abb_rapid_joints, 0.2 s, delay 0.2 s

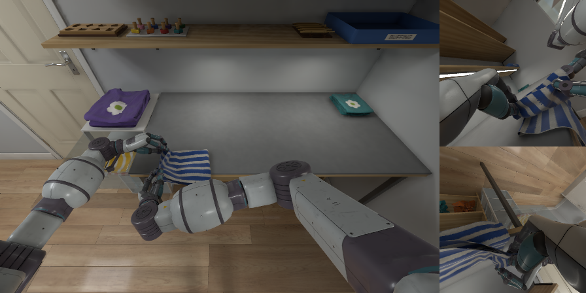R joints 70 4 -106 100 -17 -78 -31, 568 263 853, 99 -10 0, 7 74 -66, 0, tips 18 41 152, 29 54 152, 6 57 152. L joints 38 40 -21 72 132 -68 -94, 699 266 865, 22 -72 -66, -21 62 -75, 0, tips 22 -49 155, 31 -67 156, 4 -58 153. Torso joints 521. Base. Head 0 49. Camera 163 0 1492, 66 0 -75, 0 -100 0
T_ROB_R: MoveAbsJ [70.0,4.3,-105.5,100.0,-17.3,-77.8,-31.1], vmax, fine, tool0;
T_ROB_R: g_MoveTo 0.0;
T_ROB_R: Set_thumb [17.5,40.7,152.3];
T_ROB_R: Set_index [29.3,54.3,151.9];
T_ROB_R: Set_middle [5.8,56.8,152.3];
T_ROB_L: MoveAbsJ [38.4,39.9,-21.3,71.9,131.8,-68.3,-94.1], vmax, fine, tool0;
T_ROB_L: g_MoveTo 0.0;
T_ROB_L: Set_thumb [22.4,-48.6,154.5];
T_ROB_L: Set_index [31.2,-67.3,156.3];
T_ROB_L: Set_middle [4.0,-58.2,152.9];
Set_torso [521.2];
Set_base [0.0,0.0,0.0];
Set_head [0.0,48.7];

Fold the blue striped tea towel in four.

T_ROB_R: MoveAbsJ [69.2,3.4,-106.8,97.3,-18.5,-76.3,-29.8], vmax, fine, tool0;
T_ROB_R: Set_thumb [25.3,76.2,137.8];
T_ROB_R: Set_index [28.4,35.9,141.8];
T_ROB_R: Set_middle [6.5,49.0,147.3];
T_ROB_L: MoveAbsJ [38.3,39.1,-20.9,69.0,131.8,-70.1,-96.1], vmax, fine, tool0;
T_ROB_L: Set_thumb [26.4,-91.5,134.0];
T_ROB_L: Set_index [27.5,-35.4,141.9];
T_ROB_L: Set_middle [6.6,-49.5,147.1];
Set_head [0.0,48.6];
